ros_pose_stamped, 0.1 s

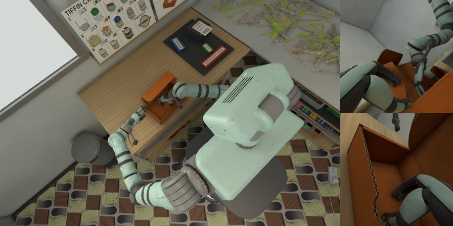R 463 7 774, 0 0 -100, 75 66 0, 34, tips 12 14 104, 17 60 105, 4 63 105. L 468 145 869, 17 -77 -61, -13 60 -79, 35, tips 13 -15 104, 17 -62 106, 4 -64 105. Base. Camera 67 208 1764, 32 -17 -93, -66 -75 -9
right_pose: {position: {x: 0.4627, y: 0.0074, z: 0.7745}, orientation: {x: -0.409, y: -0.912, z: -0.002, w: 0.000}}
right_gripper: {position: 0.0344}
right_thumb: {thumb_x: 0.0121, thumb_y: 0.0141, thumb_z: 0.1039}
right_index: {index_x: 0.0175, index_y: 0.0596, index_z: 0.1048}
right_middle: {middle_x: 0.0036, middle_y: 0.0627, middle_z: 0.1046}
left_pose: {position: {x: 0.4677, y: 0.1455, z: 0.8693}, orientation: {x: -0.097, y: 0.893, z: -0.436, w: 0.050}}
left_gripper: {position: 0.0352}
left_thumb: {thumb_x: 0.0131, thumb_y: -0.0150, thumb_z: 0.1044}
left_index: {index_x: 0.0172, index_y: -0.0619, index_z: 0.1056}
left_middle: {middle_x: 0.0037, middle_y: -0.0638, middle_z: 0.1052}
base: {forward: 0.0000, left: 0.0000, turn_left: 0.000}

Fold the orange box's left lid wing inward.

right_pose: {position: {x: 0.4625, y: 0.0054, z: 0.7624}, orientation: {x: -0.410, y: -0.912, z: 0.000, w: 0.001}}
right_gripper: {position: 0.0337}
right_thumb: {thumb_x: 0.0132, thumb_y: 0.0170, thumb_z: 0.1047}
right_index: {index_x: 0.0176, index_y: 0.0624, index_z: 0.1055}
right_middle: {middle_x: 0.0036, middle_y: 0.0630, middle_z: 0.1048}
left_pose: {position: {x: 0.4774, y: 0.1183, z: 0.8719}, orientation: {x: -0.091, y: 0.887, z: -0.450, w: 0.045}}
left_gripper: {position: 0.0360}
left_thumb: {thumb_x: 0.0138, thumb_y: -0.0144, thumb_z: 0.1044}
left_index: {index_x: 0.0182, index_y: -0.0649, index_z: 0.1056}
base: {forward: 0.0000, left: -0.0001, turn_left: 0.000}
